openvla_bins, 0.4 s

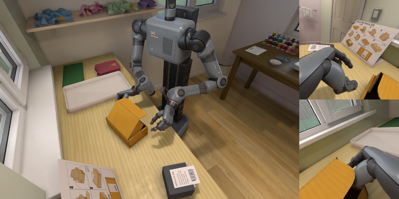R -193 45 955, -34 93 -14, -90 -29 32, 0, tips 17 36 124, 24 53 125, 6 45 63, -14 43 56. L 21 140 803, -73 61 31, -18 -60 78, 21, tips 17 -21 123, 26 -72 125, 6 -44 75, -13 -40 66. Base. Camera 783, -2 -73 -69

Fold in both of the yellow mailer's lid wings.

128 128 128 128 128 128 0 128 128 128 128 128 128 128 128 128 128 128 128 116 89 96 89 214 131 55 128 128 128 128 128 128 128 128 128 128 128 128 128 128 128
